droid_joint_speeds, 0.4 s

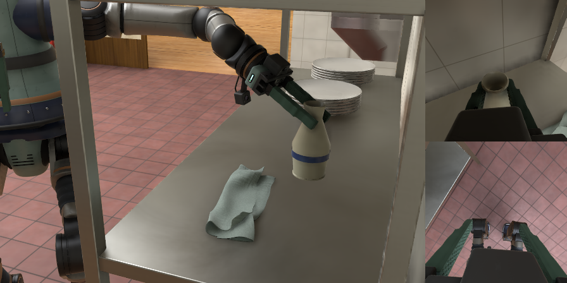R joints 103 3 -83 80 -78 100 -101, 408 43 173, 0 0 -100, 0 -100 0, 80. L joints 52 83 -51 93 34 -52 62, 547 620 156, 71 52 -47, 59 -81 0, 34. Torso joints 150. Camera 1262 288 432, -90 19 -38, 20 98 0

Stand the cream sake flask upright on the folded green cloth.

[0.00, 0.00, 0.00, 0.00, 0.00, 0.00, 0.00, 0.00, 0.01, -0.15, 0.05, 0.45, -0.11, -0.31, 0.07, 1.00, 0.000]
